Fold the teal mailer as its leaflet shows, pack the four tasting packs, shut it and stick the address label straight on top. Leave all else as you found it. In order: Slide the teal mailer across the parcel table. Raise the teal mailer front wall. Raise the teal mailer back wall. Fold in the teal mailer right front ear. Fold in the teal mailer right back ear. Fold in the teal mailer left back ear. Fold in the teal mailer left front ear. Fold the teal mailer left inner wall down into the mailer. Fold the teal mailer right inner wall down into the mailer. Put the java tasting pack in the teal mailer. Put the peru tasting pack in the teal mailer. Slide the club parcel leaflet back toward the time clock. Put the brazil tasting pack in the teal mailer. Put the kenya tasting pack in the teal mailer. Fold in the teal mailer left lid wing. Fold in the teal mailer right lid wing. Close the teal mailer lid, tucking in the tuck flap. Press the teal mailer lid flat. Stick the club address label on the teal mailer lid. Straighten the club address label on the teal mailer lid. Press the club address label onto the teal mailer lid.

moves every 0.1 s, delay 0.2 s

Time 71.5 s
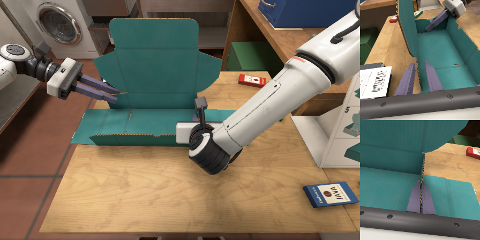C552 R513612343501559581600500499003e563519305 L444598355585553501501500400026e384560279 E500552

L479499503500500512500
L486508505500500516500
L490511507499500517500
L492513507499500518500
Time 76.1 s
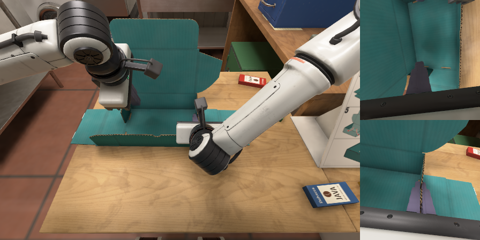C552 R513612343501559581600500499003e563519305 L467590339499591542501542409000e396543294 E500552

L485500472487500500500
L478500464491500500500
L472500459495500500500
L469500456496500500500e469495471
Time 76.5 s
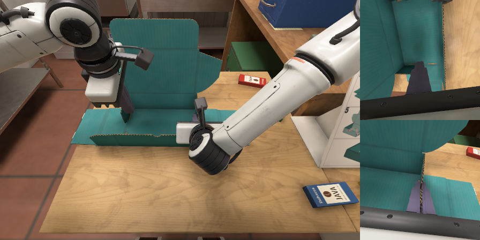C552 R513612343500559581600500499003e563519305 L463590330499598522501522402000e394542292 E500552

L470502457496500500500e469496468
L471513467
L473526478498500501500
L480538491
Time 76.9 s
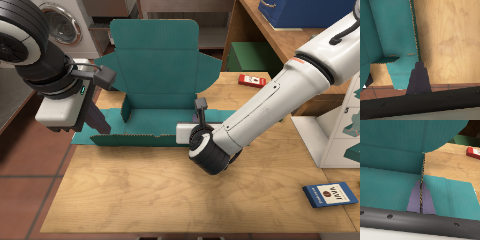C552 R513613343500559581600500499003e563519305 L450590311500599516500516401000e380542280 E500552

L486543501499500500500
L492528514498500500500
L496509525497500500500
R500500500 L501500529497500500500
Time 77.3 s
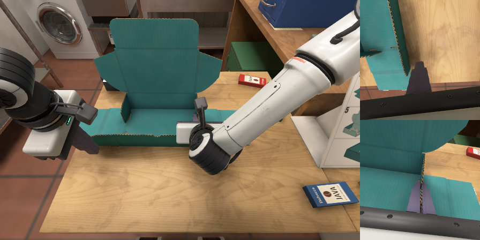C552 R513612343500559581600500499003e563519305 L442602306499599514500514401000e372547268 E500552

L504499529497500500500
L508499528497500500500
L513500525497500500500
L519500521496500500500
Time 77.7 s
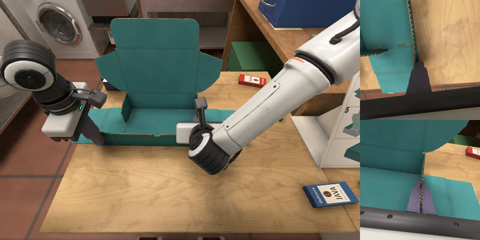C552 R514612344502559581600500498003e563519305 L440607318500600508500508400000e376549274 E500552

L524500516496500500500
L527500509497500500500e523500522
L528500501498500500500e522499519
L528500493e518501514
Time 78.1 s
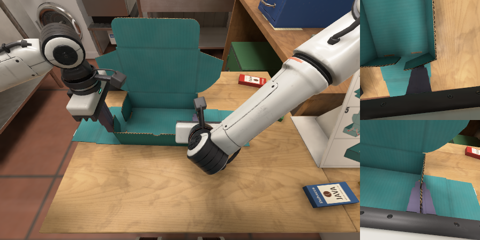C552 R514612344502559581600500497003e563519305 L448607327500600502500502400000e386550285 E500552

L526500486e514501510
L521500480
L516500478
L509500485
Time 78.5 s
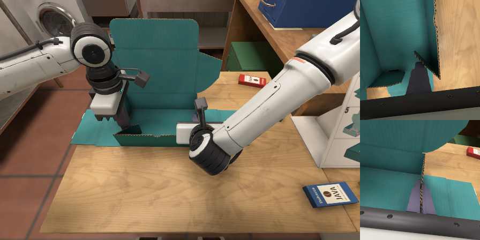C552 R513612343500559581600501500003e563519305 L460607324499600500500500400000e394550292 E500552

hold
hold
hold
hold
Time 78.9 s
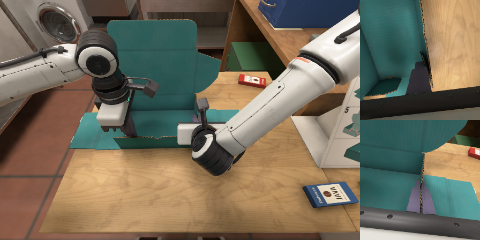C552 R513612343498559581600501502003e564519305 L464607319499600501500501400000e395551292 E500552

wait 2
L502498501
L506492512
L510484523
L508478523
L504474514e509480508
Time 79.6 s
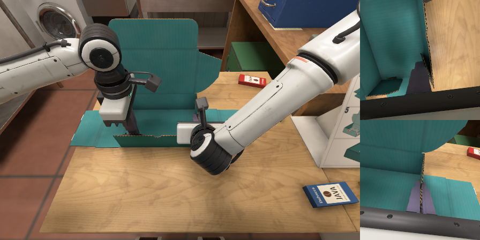C552 R513612343500559581600501500003e564519305 L466605322500600500500500400000e397550293 E500552

L499469503e500472503
L495468495e495472499
L496480494e496483498
hold
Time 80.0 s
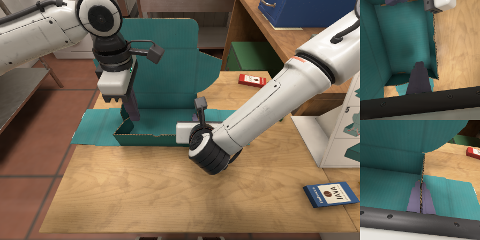C552 R513612343501559581600500499003e563519305 L467592327500600500500500400000e400541297 E500552

L500500500
L500500500
hold
hold
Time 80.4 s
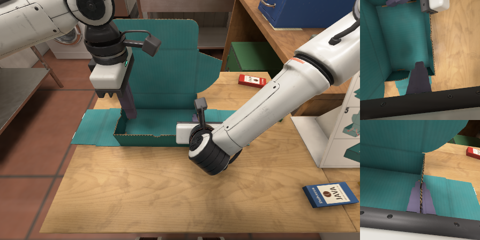C552 R513613343501559581600500499003e563519305 L467589326500600500500500400000e399537296 E500552

hold
hold
L500500499
hold
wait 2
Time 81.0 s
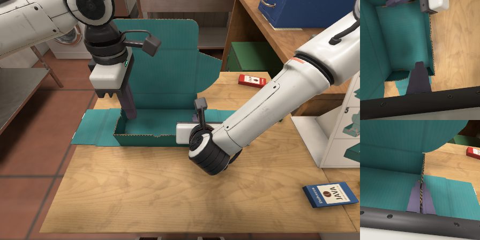C552 R513613343501559581600500499003e563519305 L467589325500600500500500400000e399537296 E500552

L481500500497487500500
L461499500495475500500
L454498499495471499500
L455498499495471498500
L456500500495471498500
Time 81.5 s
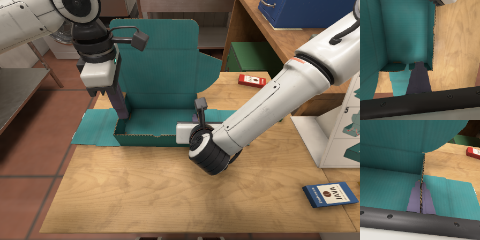C552 R513613343500559581600501499003e563519305 L458589325500600496519496402000e394538293 E500552

L456502500495470497500
L456505500495471497500
L457508501496471497500e478500472
L458509502497471496500
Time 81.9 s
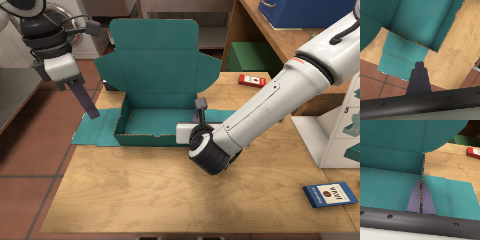C552 R513613343500559581600500499003e563519305 L439589325508599490560488421000e381539281 E500552

L458509502497471496500
L462514501497471495500
L468521499498471495500
L474530497499471495500
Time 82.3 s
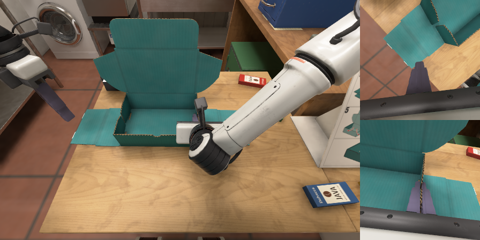C552 R513612343500559581600500499003e563519305 L420593326518598490587479455000e371540268 E500552

L481534496499474496500
L490523496500484498500
L497507499
hold
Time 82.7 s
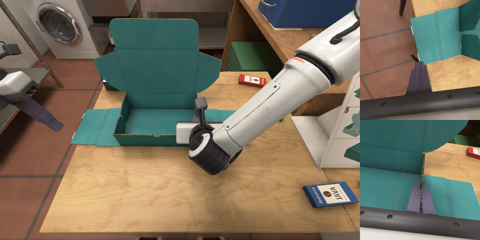C552 R513612343500559581600500499003e563519305 L408605325529596498596471496000e366542255 E500552

L500500500500500500500
L500501500
R500498501496500500500 L501508500
R500497502491500500500 L501515500
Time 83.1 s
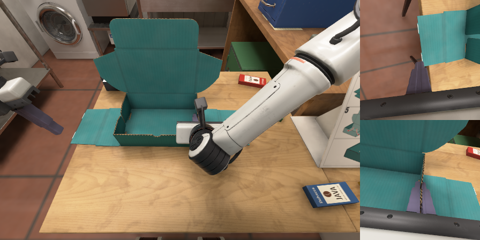C552 R513612343501559581600500499003e563519305 L407607324529596500596471501000e365542253 E500552

R500496502489500501500 L500518500
R501496502489500501500 L500517500
R500496502490500501500 L501510500
R500497502491500500500 L501503500
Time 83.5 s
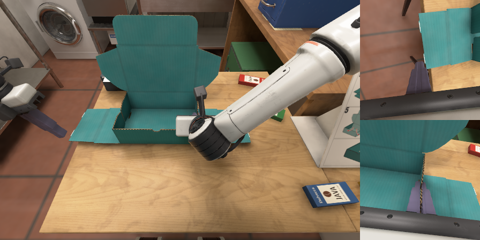C552 R513611344501567574600500499003e567514304 L407612324529596500596471501000e365544253 E500552

R500498501494500501500
R500500500 L501500500
L508500500500500498500
R500501499500500500500 L517500500500500497500
